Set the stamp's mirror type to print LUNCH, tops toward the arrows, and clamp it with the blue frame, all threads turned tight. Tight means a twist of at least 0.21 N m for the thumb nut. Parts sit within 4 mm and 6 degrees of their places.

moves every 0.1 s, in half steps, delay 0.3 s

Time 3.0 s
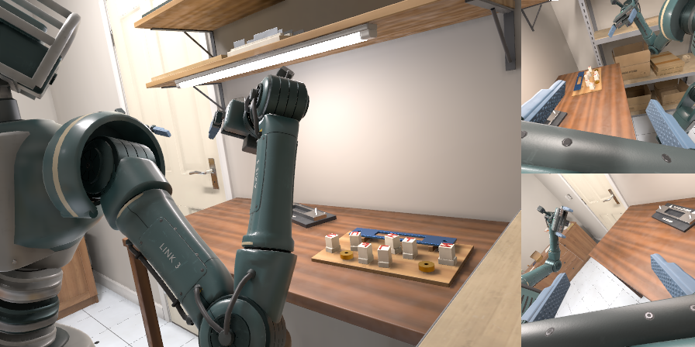C510 R486515429467529590589541519110e483565349 L419516518572519433433543440110e334552518

hold
B505502500
B517508500
B530516500
B539520500
B539520500
B530515500
B513507500
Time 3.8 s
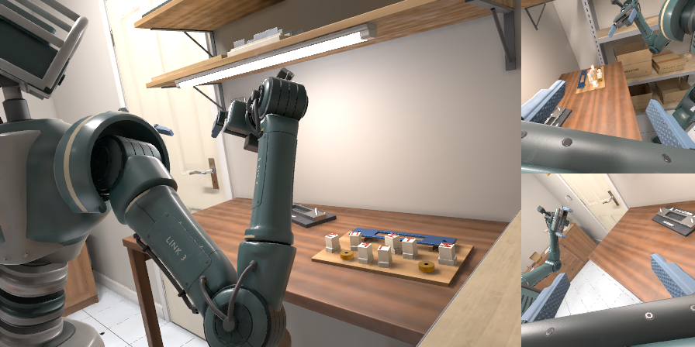C510 R487515441467529590589541519110e483565361 L420516530572519433433543440110e335552530

hold
hold
hold
hold
hold
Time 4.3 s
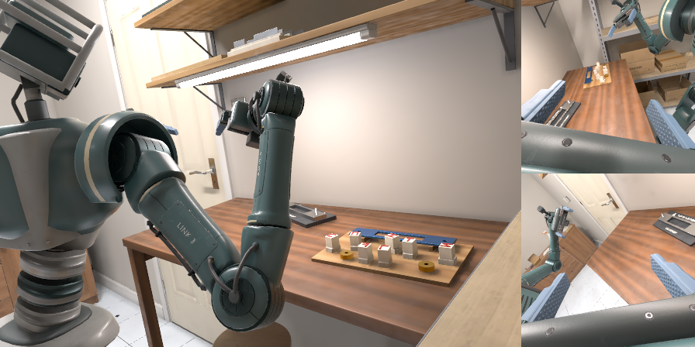C510 R487515449467529590589541519110e484565370 L420515538572519433433543440110e335552538

hold
hold
hold
R520514511494510502500
R545530524486520505500
R573548535480532507500
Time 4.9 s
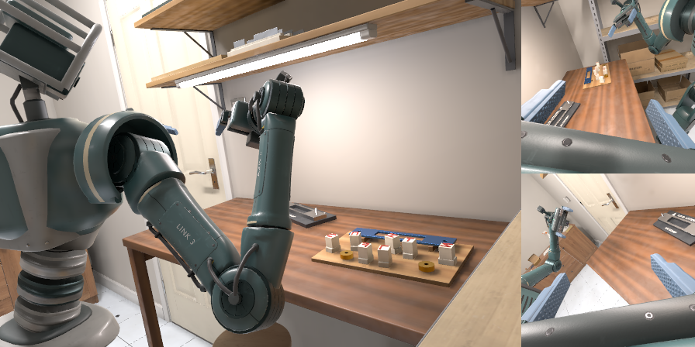C510 R488515450467529590589541519110e484565370 L420516538572519433433543440110e335552538

R592564540474544507500
R603576535472550505500
R605582529470552503500
R605584519470552499500
R604584509470552493500
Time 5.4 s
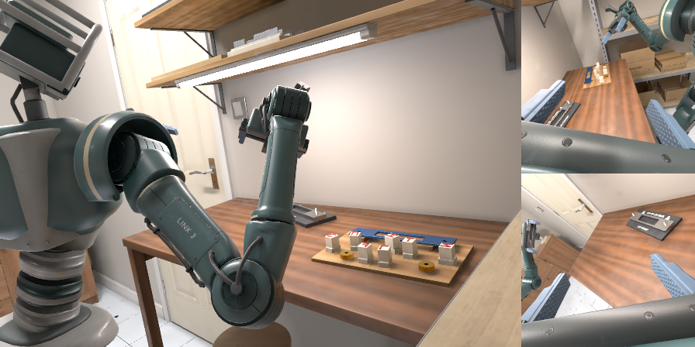C510 R501525457485540590589546494110e484561367 L420516538572519433433543440110e335552538

R606584499471552487500
R607582491471552483500e520462491
R609580479471554473500
R603572473471550467500
R583554474477540467500
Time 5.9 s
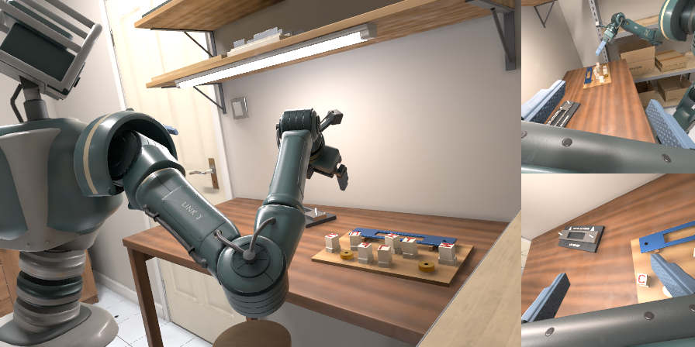C510 R529547461526562574575535444110e488553363 L420516538572519433433543440110e335552538

R557532481483528471500
R529514489491514484500
hold
hold
hold
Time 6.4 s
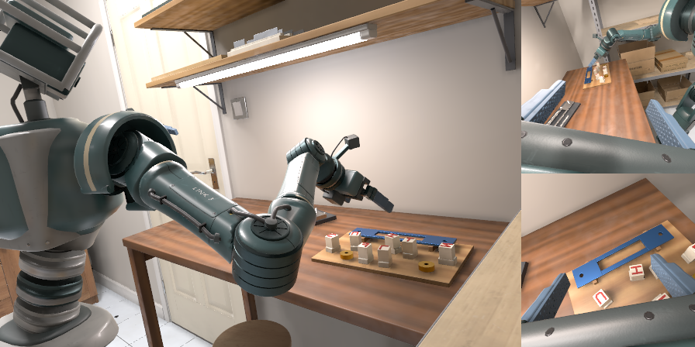C510 R553563456567562540551501414110e493547364 L420516538572519433433543440110e335552538

R504512494500502500460
R511526486500502498460
R519542477500502498460e479512487
R521550473500502500460e477512485
R519546475500500500460e480512489
R513534483500500500460
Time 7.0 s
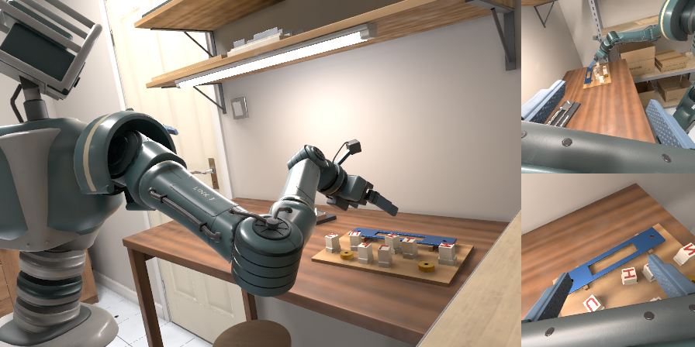C510 R555567453569561539550500413094e491549362 L420516538572519433433543440110e335552538

R506516492500500500460
R502506498
hold
hold
hold
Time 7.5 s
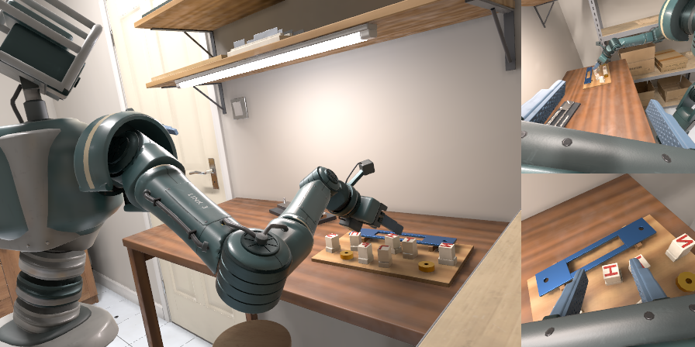C510 R559576449569561539549500413054e487551361 L420516538572519433433543440110e335552538

R506506502
R512516505
R514524507
R510528504
R504526502
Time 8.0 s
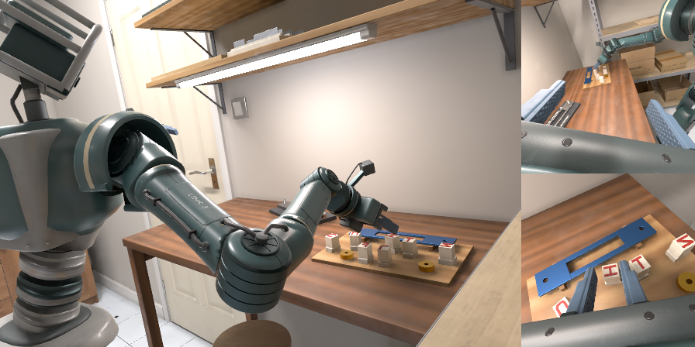C510 R560577449569561539549500413032e488551361 L420516538572519433433543440110e335552538

R500524500
R500514502
R500504500
hold
R500500500500500500483
